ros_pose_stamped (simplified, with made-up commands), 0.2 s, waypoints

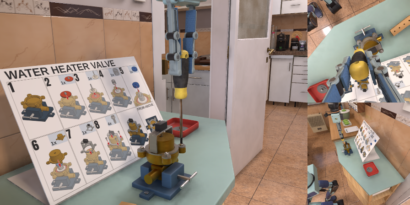R 434 198 1106, 0 1 -100, 30 95 0, 31. Base. Camera 239 718 1157, 44 -87 -23, -90 -44 -3
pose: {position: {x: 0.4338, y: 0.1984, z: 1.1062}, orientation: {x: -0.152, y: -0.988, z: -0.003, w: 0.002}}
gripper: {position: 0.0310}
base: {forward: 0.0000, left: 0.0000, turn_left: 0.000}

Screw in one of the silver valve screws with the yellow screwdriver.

pose: {position: {x: 0.4331, y: 0.1991, z: 1.1012}, orientation: {x: -0.268, y: -0.964, z: -0.003, w: 0.002}}
gripper: {position: 0.0221}
base: {forward: -0.0001, left: 0.0000, turn_left: 0.000}
